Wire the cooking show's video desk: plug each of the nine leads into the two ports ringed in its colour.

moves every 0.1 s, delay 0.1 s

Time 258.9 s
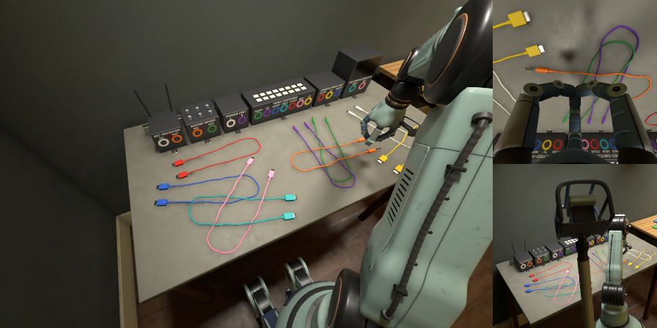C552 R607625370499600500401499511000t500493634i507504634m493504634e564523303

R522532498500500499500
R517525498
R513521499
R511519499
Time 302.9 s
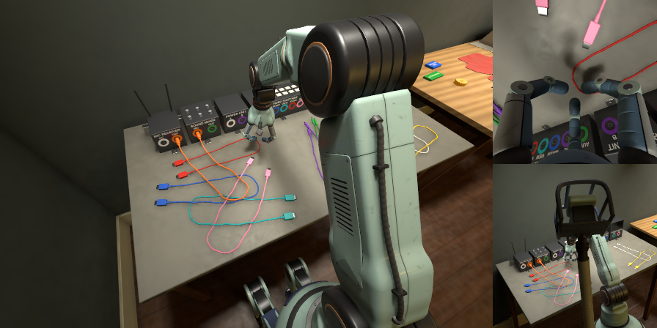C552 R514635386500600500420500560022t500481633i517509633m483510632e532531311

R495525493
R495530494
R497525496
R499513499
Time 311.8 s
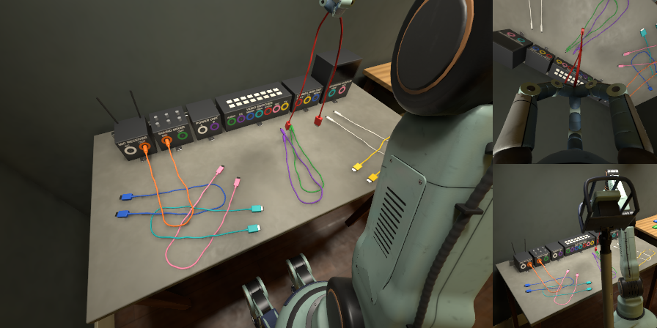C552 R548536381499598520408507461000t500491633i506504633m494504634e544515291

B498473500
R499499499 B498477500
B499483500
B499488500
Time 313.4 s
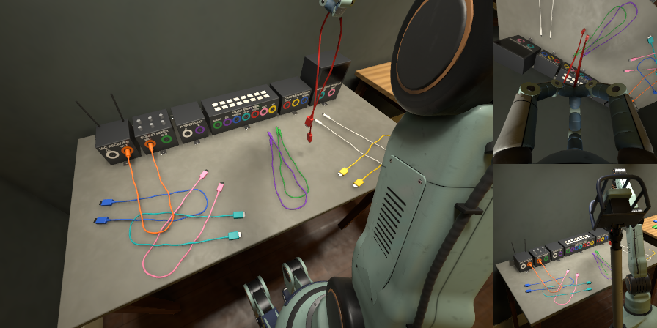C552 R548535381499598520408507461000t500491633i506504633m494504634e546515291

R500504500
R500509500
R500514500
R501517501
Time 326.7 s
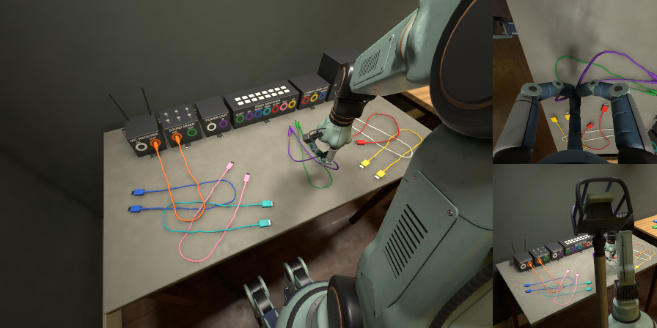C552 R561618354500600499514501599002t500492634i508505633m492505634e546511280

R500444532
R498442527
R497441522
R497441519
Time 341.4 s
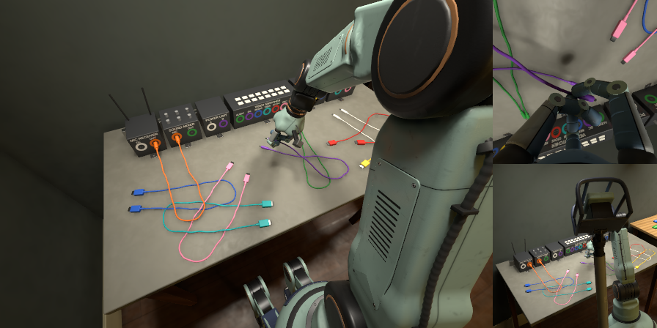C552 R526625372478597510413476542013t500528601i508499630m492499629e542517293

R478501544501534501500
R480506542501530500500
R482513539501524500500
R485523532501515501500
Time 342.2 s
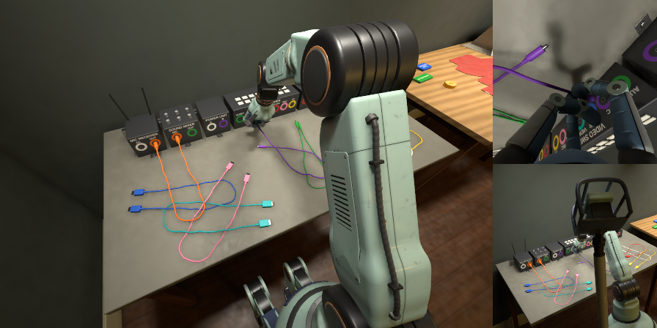C552 R511637404488597521455476586013t500528601i508499630m492499629e534534315

hold
hold
hold
R498499503499502499500
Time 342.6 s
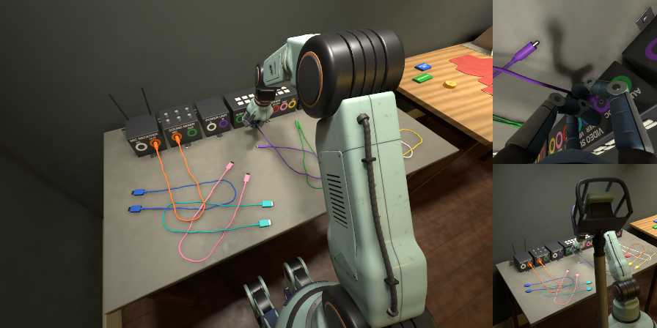C552 R511638406488597522455475586013t500528601i508499630m492499629e533535317

R496499506497504499500
R495499506496504499500
R495498506497504498500
R498500506
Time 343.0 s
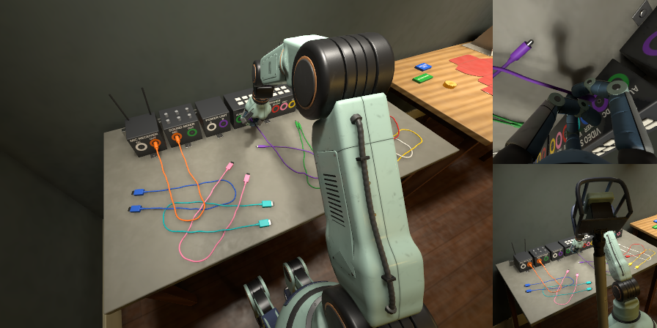C552 R509638407490598519458479588013t500528601i508499630m492499629e532538319

R500502506499501500500
R502504505
R501504505500500500500
R499501504
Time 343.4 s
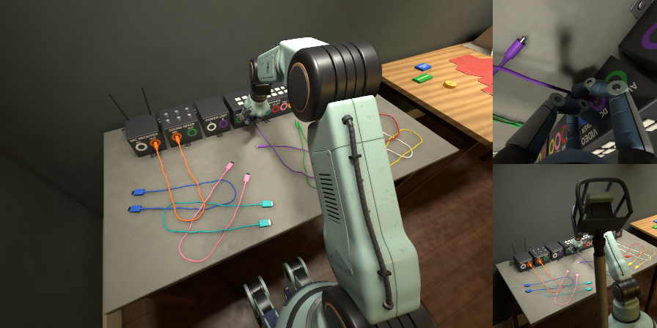C552 R509639410492598517460481590013t500528601i508499630m492499629e532541321

R498499503
R498499503
hold
hold
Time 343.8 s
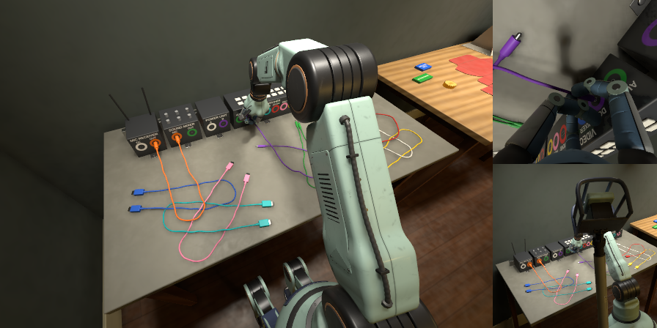C552 R508639411492598517460481590013t500528601i508499629m492499629e531542322

hold
R499499502503500501500
R499500502505500502500
R499500502506500503500
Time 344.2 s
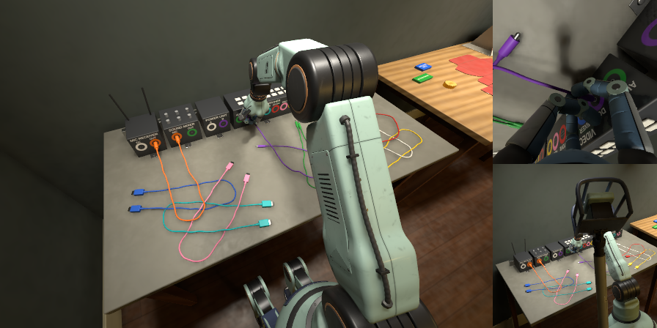C552 R508639411491598519460479589013t500528601i508498629m492498629e531542322

R498500503506500503500
R498500503507500503500
R498500503507500503500
R499499504507500503500
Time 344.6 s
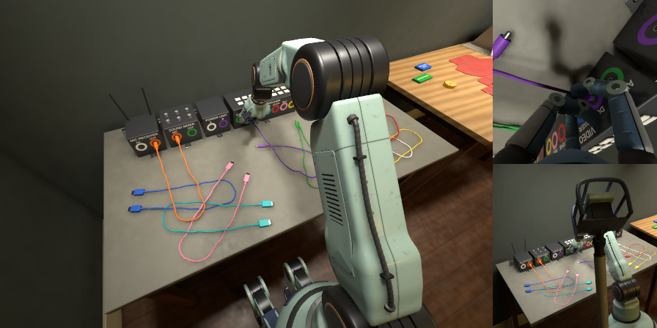C552 R508639412487595527461470587014t500528601i508497629m492497629e532538319

R498499504506500502500
R497500506504500501500
R496500509
R495500511
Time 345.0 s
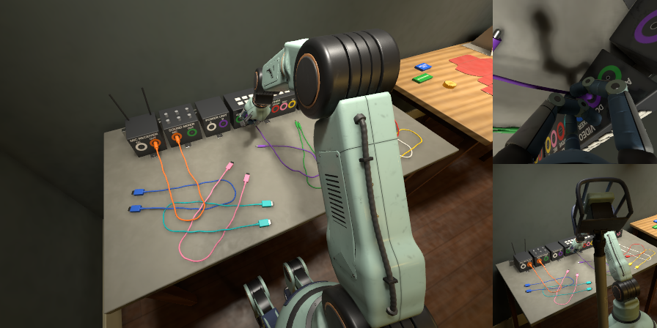C552 R507639413485592535462462585015t500528601i508496628m492496628e533536318

R495500510
R498499505i485505493m515505493
R500500499i485505493m515505493
R502500496t500500501
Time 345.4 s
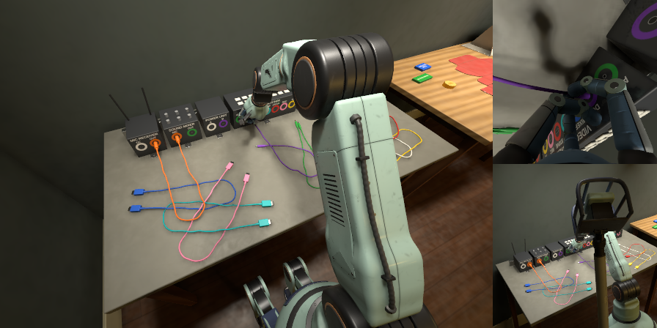C552 R507639415485592535463462584016t500528601i508494627m492494627e532538319

R503500494m515503491
hold
R501500498
hold
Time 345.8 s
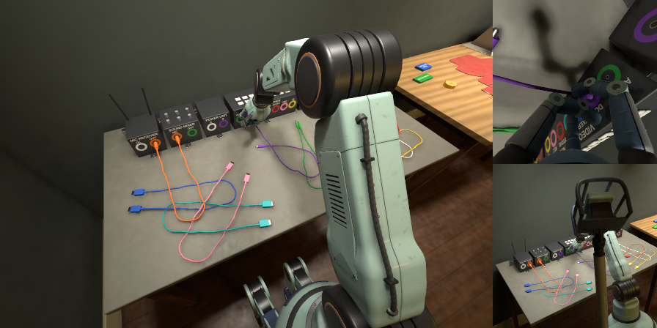C552 R508639413485592536463461584013t500528602i508499629m492499629e533536317

hold
R500500500t500477522i508508504m492508504
R499500501t500454530i512511504m488511504
Ri514513504m486513504
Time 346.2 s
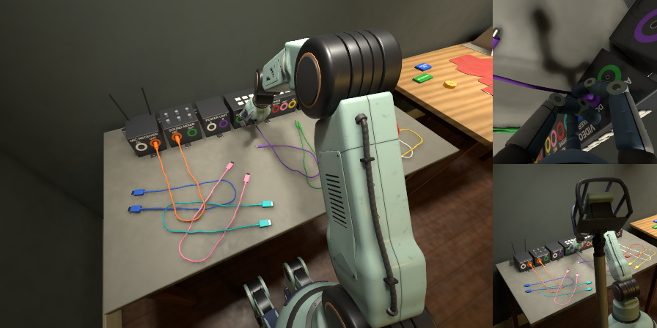C552 R508639413485592535463462584012t500525606i508500630m491500630e533536317

Rt500470513i510512502m491512502
R501502497t500478508i501503500m499503500
R502502495t500481507i497499499m503499499
R503496492t500484507i496497499
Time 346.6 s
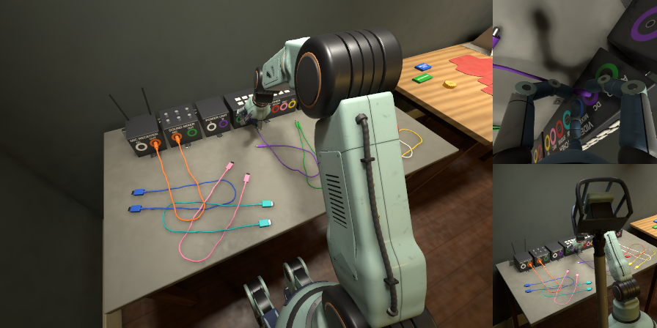C552 R508638413485592536462461584025t500487628i521513633m480513633e533536317

R505488489t500487506m503498500
R508477483500499500500t500493504
R510471478500497500500t500502501i499499500m501499500
R514474470499493500500t500509498
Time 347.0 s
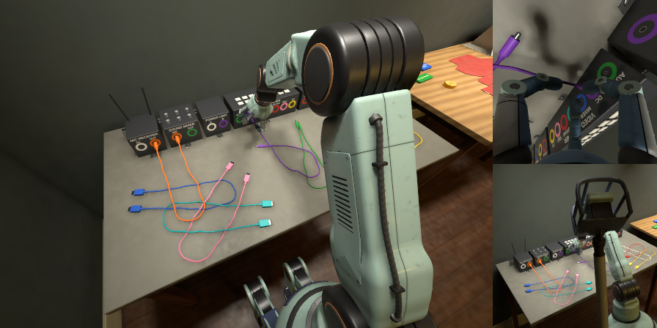C552 R510632408484592535462461584030t500470635i517510632m483510633e535530311

R518481463498488499500t500510497
R521486457497482498500
R523489455497476498500
R520492462497470498500
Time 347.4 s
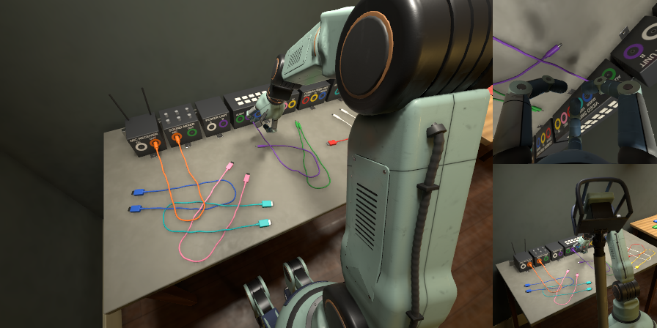C552 R517623392480593531448463577023t500480633i516510633m483510633e539520298

R515496473496466497500
R509499486496466496500
R505501496497467496500
R500504508498470496500
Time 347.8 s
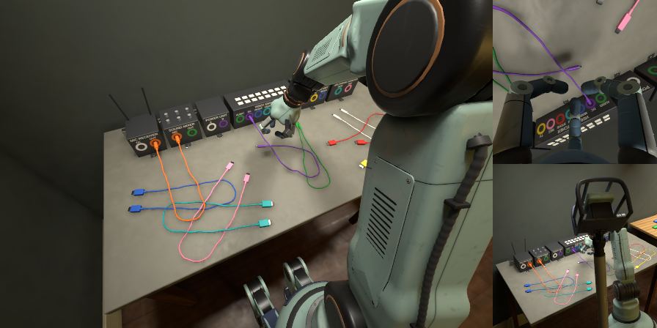C552 R523621380472595515416468545022t500480633i516509632m483510633e543517294

R495506519499472496500
R489510529499475497500
R488514532500480497500
R492524523500486498500
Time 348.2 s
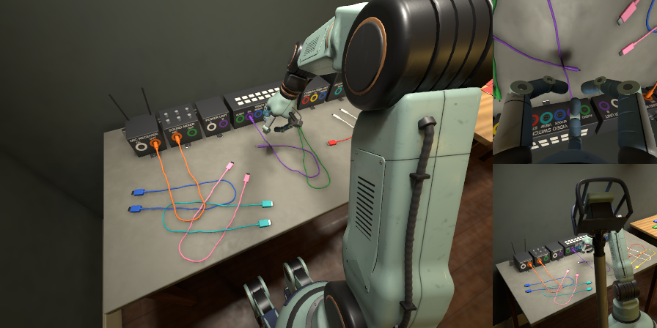C552 R522623386474596501404474506022t500480633i516510632m483510633e542525307

R499530511500491499500
R503525502501495500500
R504518497
R502509496
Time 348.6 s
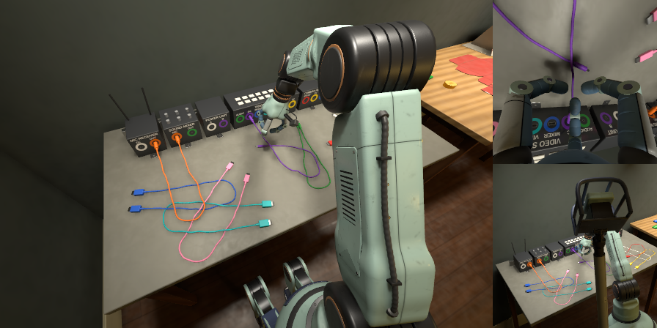C552 R520634392476597497404475491022t500480633i516509632m483510633e540534316

hold
hold
hold
Rt500514505
Rt500519499
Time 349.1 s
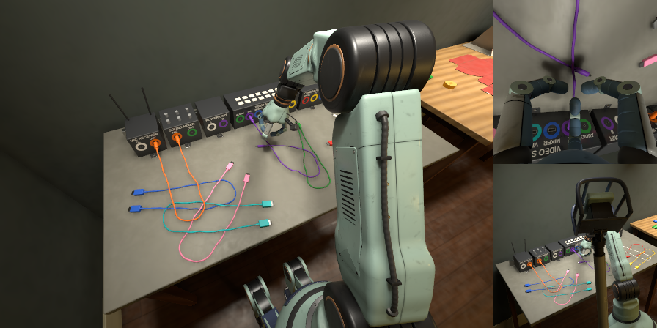C552 R521636391476597497404475490022t500480633i516509632m483510633e541534316

Rt500524490
Rt500526481
Rt500524479
Rt500520479
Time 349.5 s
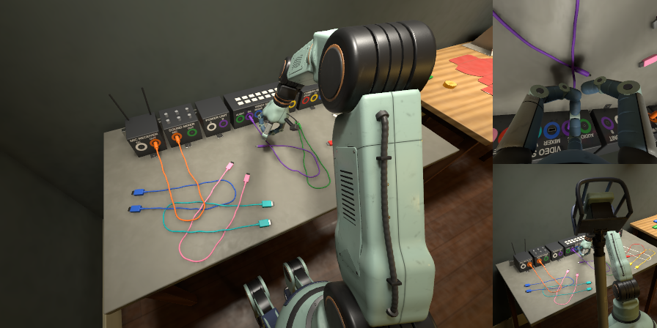C552 R521636391476597497404475491013t500506626i516509632m483510633e541534316

Rt500514483
hold
hold
R502499500500504499500t500478520
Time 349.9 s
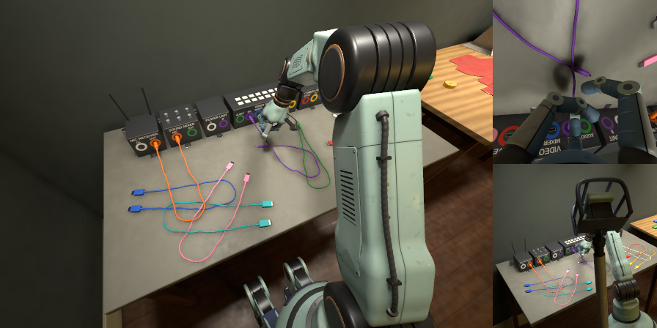C552 R521636391476597497404475491027t500527604i516509632m483510633e541534316

R503498500500511498500t500454530
R505495499500520497500t500457526
R506493498499528496500
R507492498499534495500t500490503
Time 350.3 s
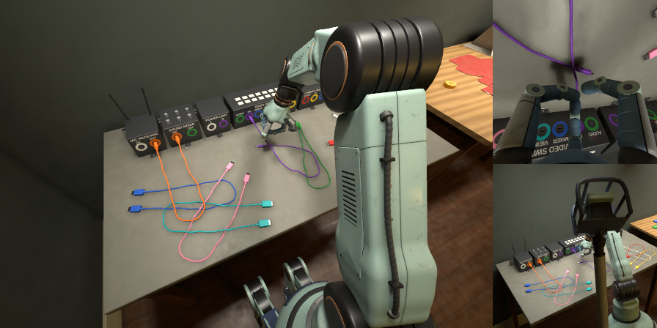C552 R522635391478598501403478507015t500491630i516509632m483510633e541532314

R508492499498537494500
R509490499497539495500
R509491499497539495500t500499500
R509491499496538496500
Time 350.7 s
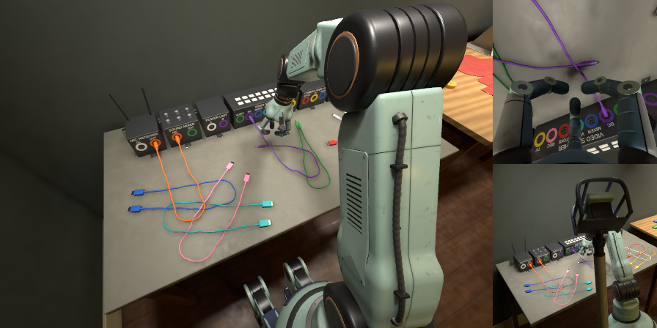C552 R526632391489599507419487557022t500482633i516509632m483510633e540528310

R508492500495538497500
R509492500495538497500
R510494500495536497500
R514505499495529499500
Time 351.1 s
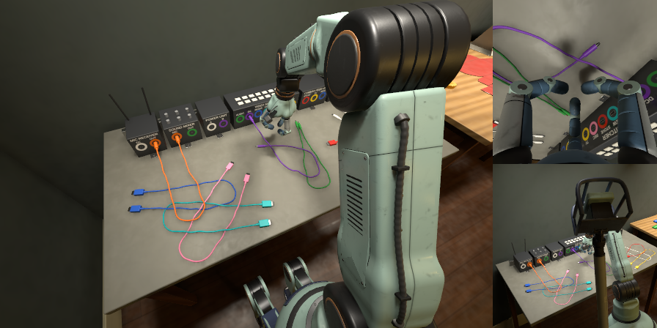C552 R530628391498600504463495593022t500481633i516509632m483510633e539527309

R518517498496522500500
R517521498498513500500
R511517499
R505509499
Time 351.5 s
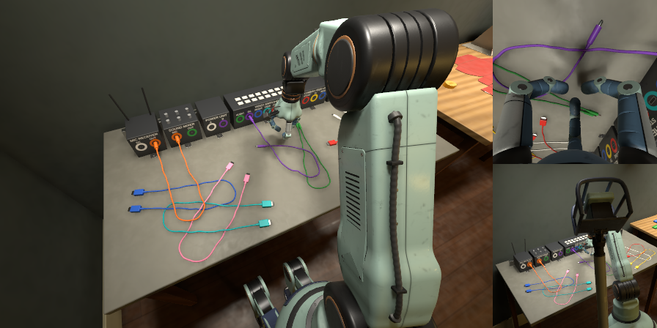C552 R537633390500600499496501600022t500481633i516509632m483510633e541530313

hold
R500500500
hold
R499501500
R497508500
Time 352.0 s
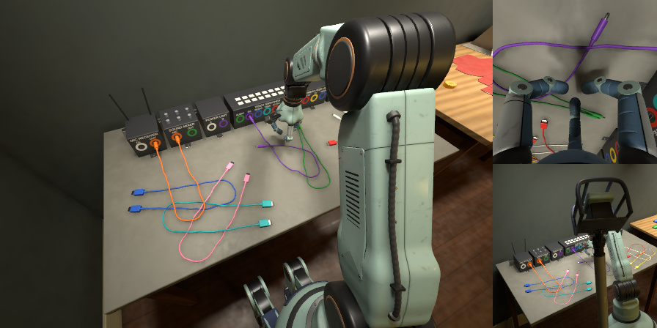C552 R538635390500600499496501600022t500481633i516509632m483510633e541531313

R494516500
R492525500
R492530500
R495524499
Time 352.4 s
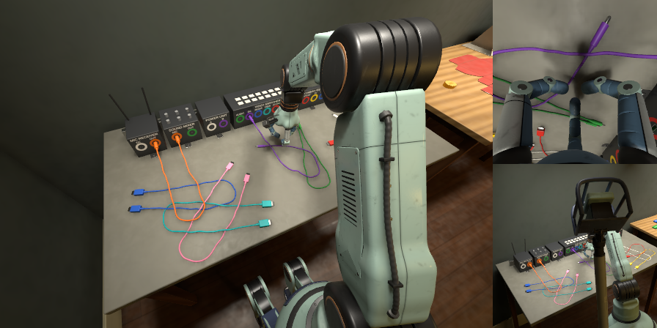C552 R536642390500600499496501600022t500481633i516509632m483510633e540533316

R498514500501500500500
hold
R500501500
hold
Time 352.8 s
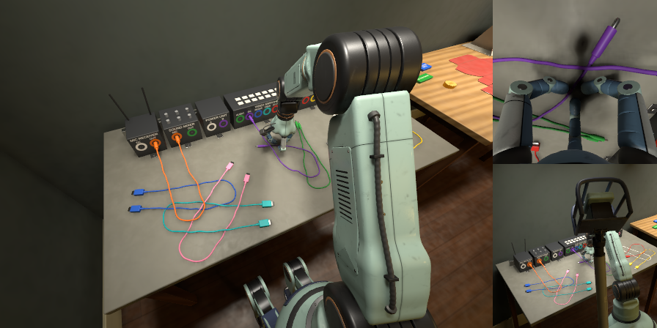C552 R535649390500600499496501600022t500481633i516509632m483510633e539536318

hold
R500501500t500505500i496498500m504497500
hold
Rt500505500i496498500m504497500
Rt500504500i496497500m505497500
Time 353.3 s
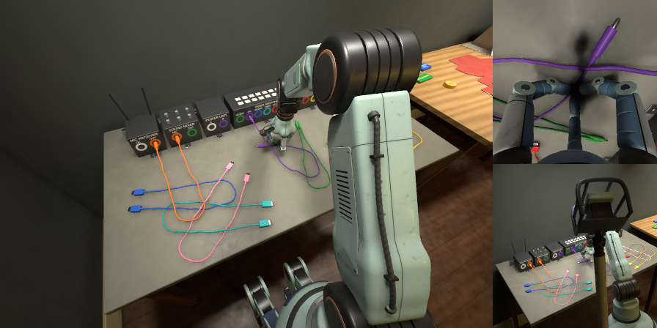C552 R535649390500600500496500600015t500485633i514508633m486508633e539536318

Rt500504500i496497500m505498500
Rt500504500i496497500m505498500
Rt500504500i495498500m505497500
Rt500505500i495497500m505497500
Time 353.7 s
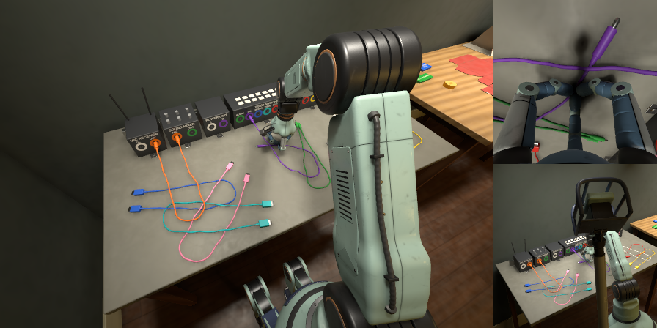C552 R535649390500600500496500600006t500489633i510505633m491506633e539536318

Rt500506499i495497499m505497499
R500500500t500504499i496498499m501499499
R500498500t500504497i495497496m506497496
R500495500t500506495i492495493m509495493
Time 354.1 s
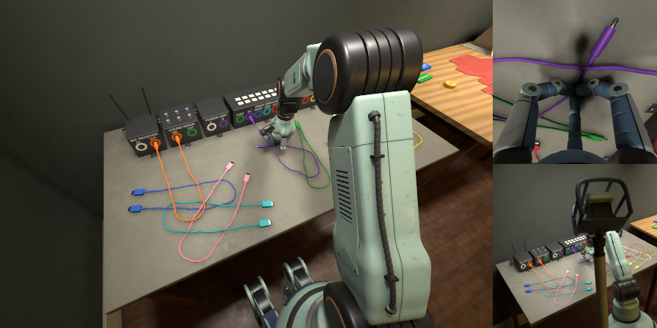C552 R535649390500600500496500600003t500491635i509505635m492505635e539536318

R500488500t500508494i490494492m511493492
R500483500
R500479500
R500476500m510494492
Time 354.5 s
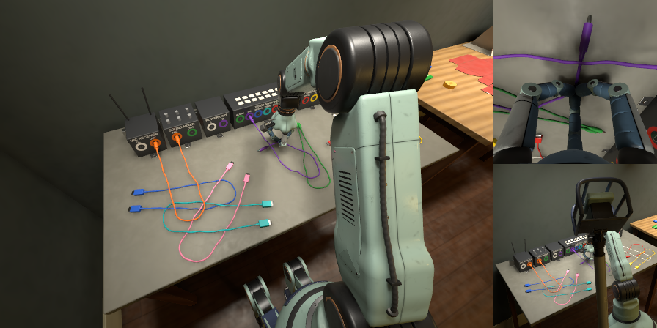C552 R535643390500600500496500600002t500492634i508505634m492504634e540534316

R500473500
R500470500
R498468499
R495467499
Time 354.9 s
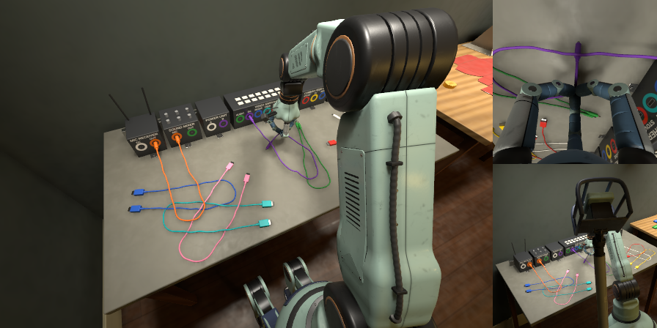C552 R534629390500600500496500600001t500492633i508505634m492505634e540528311

R489472497499499500500
R483478495499498500500
R476483494500498500500
R470485492500498500500
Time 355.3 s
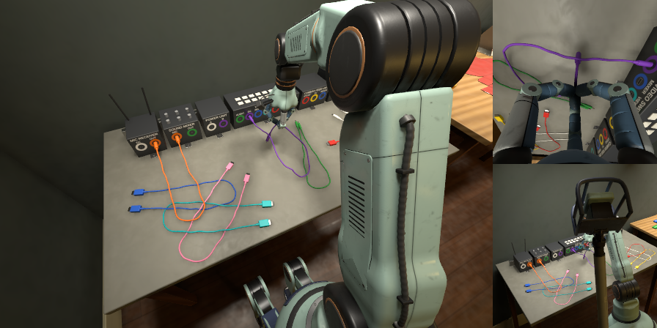C552 R529619388500600499494501600001t500492633i508505634m492505634e539526307

R467489491500497500500
R464493490500497500500
R463500490500497500500
R465506491500497501500
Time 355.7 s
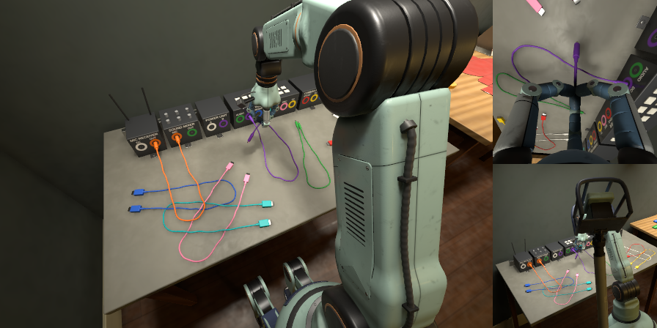C552 R514615384501600500490500600001t500492633i508505634m492505634e535524304

R469512492500497501500
R473515492500497500500
R483515494
R492515497499499501500
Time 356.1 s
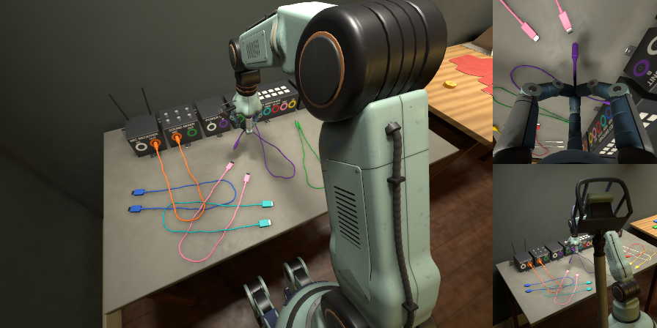C552 R501620380501600500486500599001t500492633i508505634m492505634e530526304

R503519499499499501500
R511525501
R518528502
R523528503
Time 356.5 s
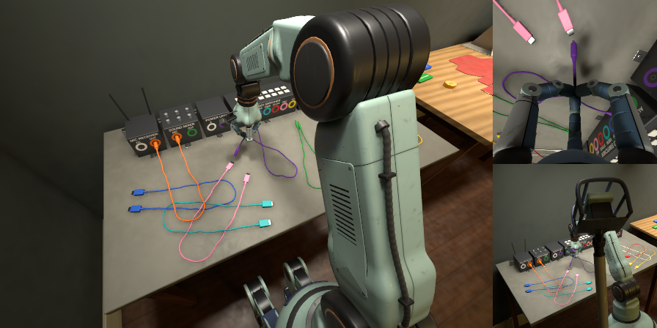C552 R503630380500600499485501599001t500492633i508505634m492505634e529528306

R523524503
R522520504
R520519503
R518517503
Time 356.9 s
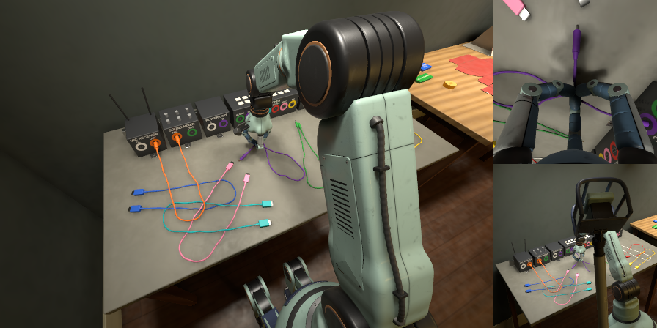C552 R513640382500600499485501599001t500492633i508505634m492505634e531530310

R516516502
R514514502
R508508501
hold
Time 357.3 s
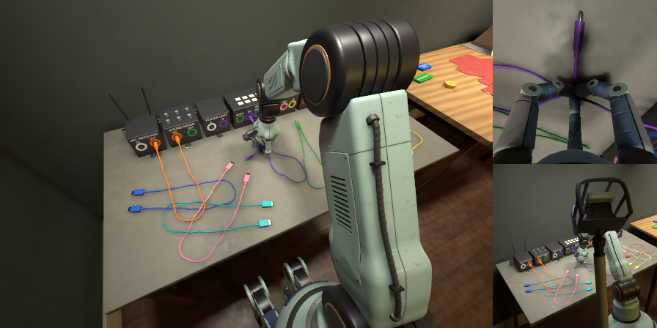C552 R519647382500600499485501599001t500492633i508505634m492505634e533532313

R500500500
hold
hold
hold
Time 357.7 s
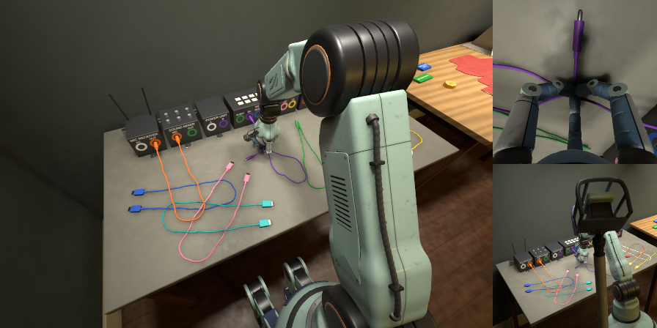C552 R519647382500600499485501599001t500492633i508505634m492505634e534532314

R500501500
Rt500503496i495496494m506496494
R500499500t500495498i502501497m498501497
R500495500t500490500i508504499m492504499
R500487500t500489501i509505500m491505500
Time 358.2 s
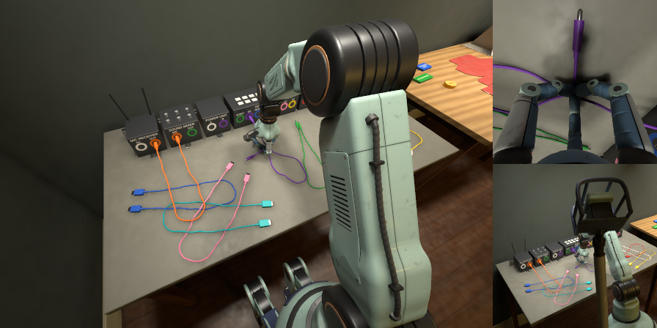C552 R519647382500600499485501599002t500491632i508504633m492504633e534532314

R500479500501499500500t500492501i508505501m492505501
R499473499501495500500t500497500i504502500
R498471499501491500500i501501500m499501500
R496481499502483500500
